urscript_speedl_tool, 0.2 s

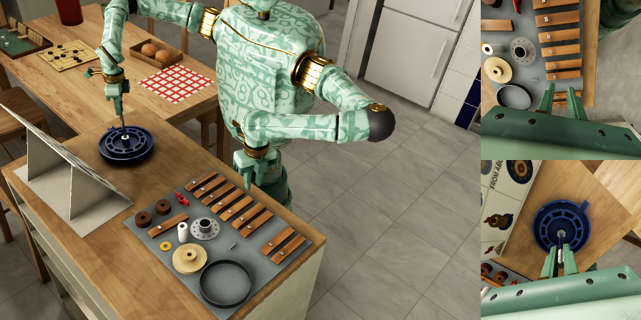R -386 858 1209, -1 100 0, -8 0 100, 11. L 68 852 863, 0 100 1, 90 0 43, 24. Base. Camera 1033, 2 66 75, 100 -4 0

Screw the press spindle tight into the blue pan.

speedl(in_tool([0.001, -0.004, 0.000, 0.00, 0.00, 0.01]), a=5) # right
rq_move(194) # right
speedl(in_tool([0.000, 0.000, 0.000, 0.00, 0.00, 0.00]), a=5) # left
rq_move(199) # left
set_base([0.000, 0.000, 0.00])
